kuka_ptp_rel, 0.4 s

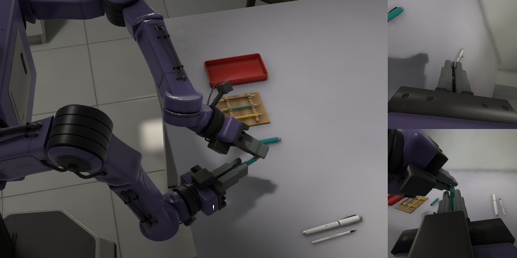R joints 132 19 1 118 158 -86 -160, 583 -180 896, 85 53 0, 53 -84 8, 10. L joints 94 -4 82 72 22 81 112, 633 -141 903, 78 -11 -61, 41 -65 64, 9. Torso joints 633. Camera 423 -1019 1983, 5 66 -75, 100 -8 -1

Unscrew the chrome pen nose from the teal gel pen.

R: GRIP(0.1)
L: PTP_REL {A1 -0.02, A2 -0.11, A3 0.01, A4 -0.12, A5 0.04, A6 -0.01, A7 -0.04}
L: GRIP(19.8)
